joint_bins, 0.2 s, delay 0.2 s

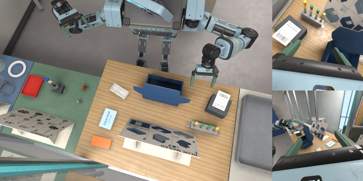R joints 42 63 57 125 -60 77 -9, 335 -380 408, 70 71 -7, 71 -69 15, 110. L joints 106 75 -55 131 -107 86 61, 484 335 188, 62 -3 -79, 10 -99 12, 110. Torso joints 395. Base. Camera 957 102 1337, -32 -12 -94, -15 99 -7

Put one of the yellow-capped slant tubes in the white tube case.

128 128 128 128 128 128 128 255 129 128 127 128 123 133 126 255 128 128 128 128
